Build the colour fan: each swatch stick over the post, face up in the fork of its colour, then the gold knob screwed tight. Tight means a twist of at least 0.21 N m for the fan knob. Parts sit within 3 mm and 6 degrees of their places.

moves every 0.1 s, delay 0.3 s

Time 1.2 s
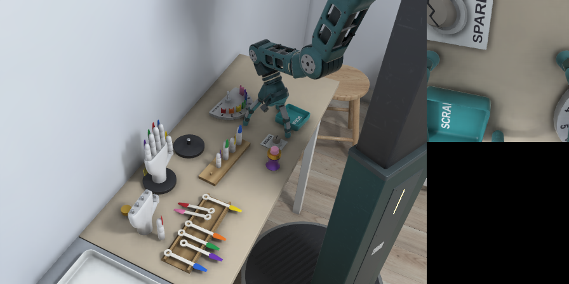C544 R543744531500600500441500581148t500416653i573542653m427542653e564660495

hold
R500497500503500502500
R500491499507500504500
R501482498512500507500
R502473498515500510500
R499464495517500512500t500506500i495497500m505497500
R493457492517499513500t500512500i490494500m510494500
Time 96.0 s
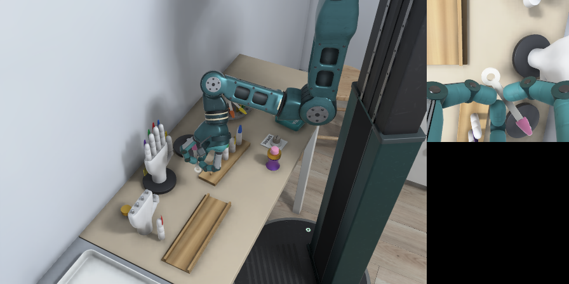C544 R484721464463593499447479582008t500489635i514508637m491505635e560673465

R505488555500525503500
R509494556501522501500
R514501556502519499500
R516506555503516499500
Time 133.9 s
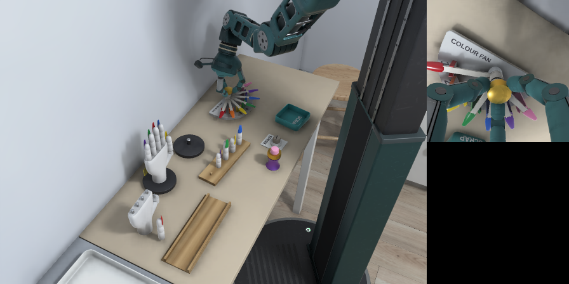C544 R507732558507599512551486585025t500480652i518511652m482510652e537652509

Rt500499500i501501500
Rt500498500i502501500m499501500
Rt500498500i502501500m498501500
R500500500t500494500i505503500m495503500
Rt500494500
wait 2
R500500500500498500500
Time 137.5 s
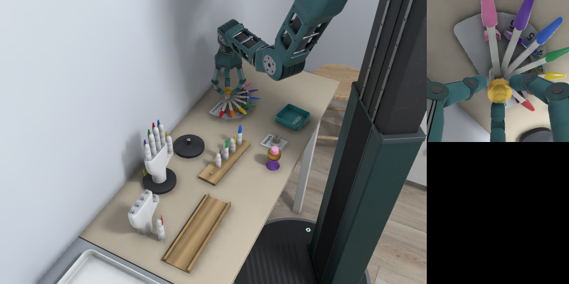C544 R507731559501599486505486401032t500476653i521512653m479512653e540660493

Rt500504498i493496497m507496497
Rt500507496i489493495m510494494
hold
R500500500500502500500
R500500500500512500500m509495496
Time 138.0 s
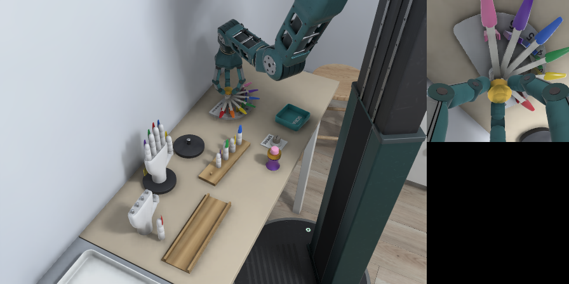C544 R507731559501599486505486401025t500481653i519511653m482511653e540660493

R500500499500524500500
R501500499500538500500
R501500499500547500500
R501500499500552500500t500508497i489494495m511494495
R500500499500552500500t500509496i488493494m513493494
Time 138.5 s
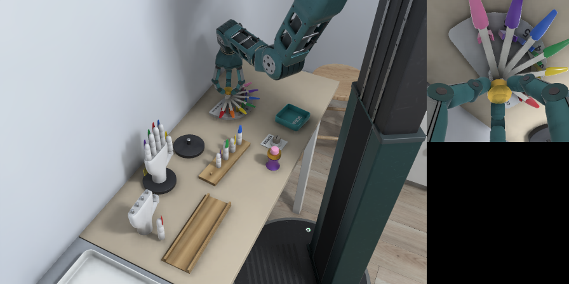C544 R507732559499599486489486402025t500481652i519511653m482510653e539659494

R500500499499552500500i487493494
R500500498499552500500
R499500499500552500500m513493494
R499500499500552500500
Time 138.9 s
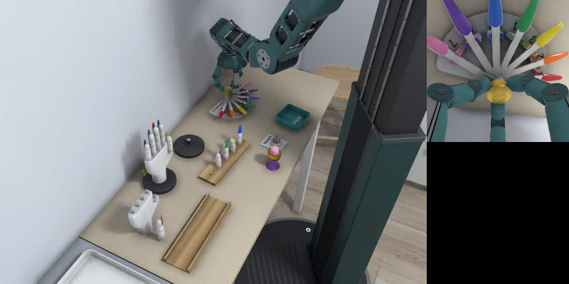C544 R508732559490599491429486431024t500481652i518511652m482510653e535657498

R499500499500553500500
R498500499499553501500
R498500499499552501500
R498499500499552501500
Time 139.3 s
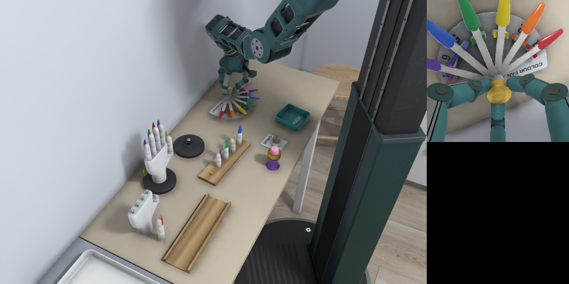C544 R508732558486599500401486496024t500481652i518511652m482510653e532653504

R498499500500552500500
R498500500500552500500
R498500500500552501500
R498500501500552501500
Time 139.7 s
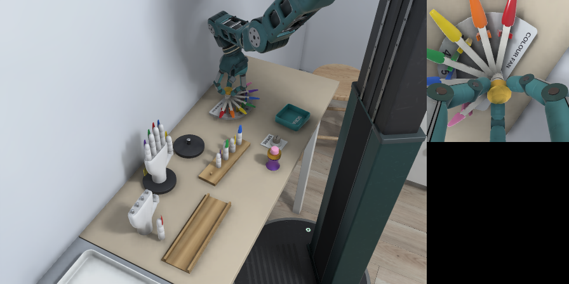C544 R508732558489599509424486564024t500481652i518511652m482510653e531649510

R498500501500552501500
R498500501500551500500
R498500501500543500500
R499499501500532501500t500507497i490495496m511494495
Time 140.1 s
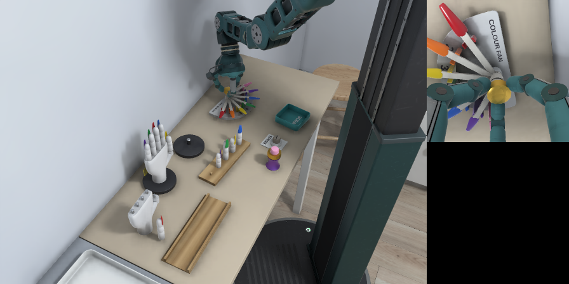C544 R507732558498599514486486598024t500481652i518510652m482510653e533649512

R499500501500518501500i491495496m510494495
R500500501t500506498i492496497
Ri491496496
Rt500507497i490495496m511494495
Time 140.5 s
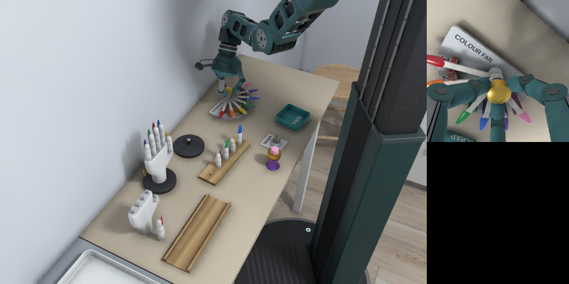C544 R507732558506599512545486588024t500481652i518510652m482511653e537651509

Rt500506498i492496497m509495496
Rt500502499i497499499m503498499
Rt500499500i501500500m499500500
Rt500499500i501501500m499501500
Rt500498500i502501500m499501500
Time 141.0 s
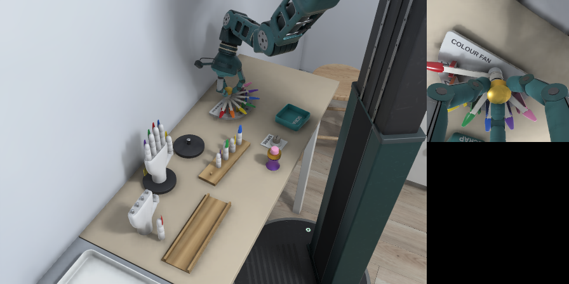C544 R507732558507599512550487586026t500480653i519511653m481511653e537652509

R500500500t500498500i502501500m498501500
Rt500494500i505503500m495503500
Rt500493500
Rt500495500
hold
R500500500500498500500
R501500500500488500500
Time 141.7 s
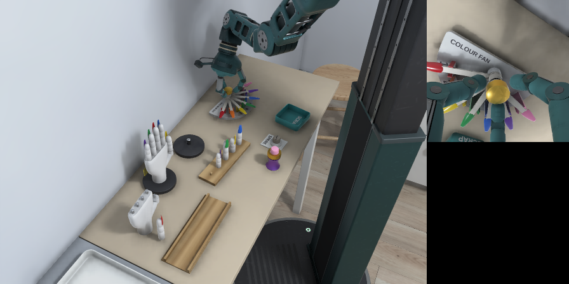C544 R507732558507599512550486586037t500474653i523513653m476514653e537652509

R501500500500476500500
R501500500500462500500
R500500500501453500500
R501500499500449500500
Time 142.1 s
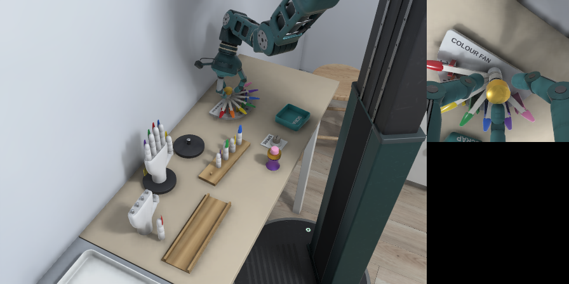C544 R507732558506599512544486589041t500472653i525514653m475515653e537651509

R501499499500448499500
R501499500500448499500
R500500500500448500500
R500500501500448500500
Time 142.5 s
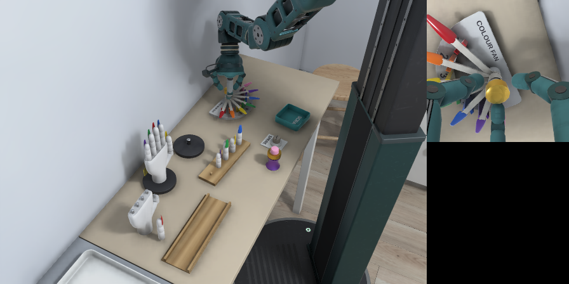C544 R507732558497599514486486598041t500472653i525514653m475515653e533649512

R500500501500448500500
R501500501500448500500
R501500500500448500500
R500500500501448500500
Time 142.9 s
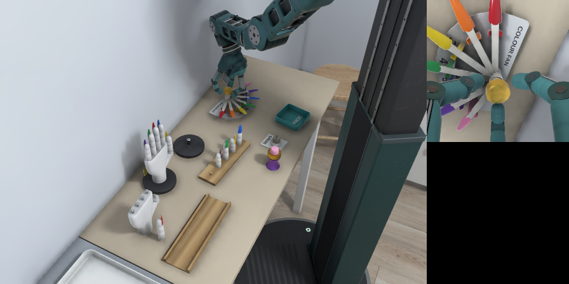C544 R508732558489599509424486563041t500472653i525514653m475515653e531649510

R499500500501448500500
R499500500500448499500
R500500501500448499500
R500500501500448500500
